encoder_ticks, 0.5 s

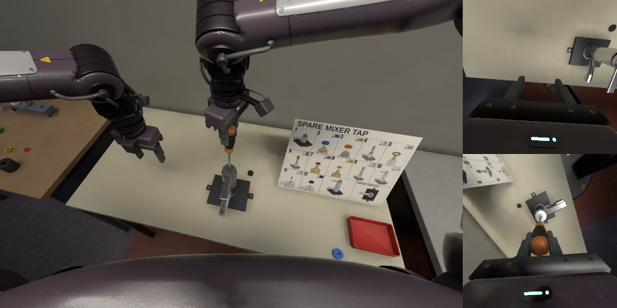R joints 126 10 -110 98 -72 33 120, 441 7 366, 0 -1 -100, -84 54 0, 29. L joints 126 49 -132 115 -69 15 -43, 440 247 272, 0 0 -100, -21 -98 0, 62. Torso joints 855. Base. Head 0 55. Camera 128 2 735, 57 0 -82, 0 -100 0
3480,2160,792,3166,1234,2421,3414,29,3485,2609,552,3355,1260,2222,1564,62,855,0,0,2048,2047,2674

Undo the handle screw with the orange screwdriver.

3469,2158,788,3166,1240,2410,3415,0,3485,2609,552,3353,1260,2223,1564,62,855,0,0,2048,2047,2674
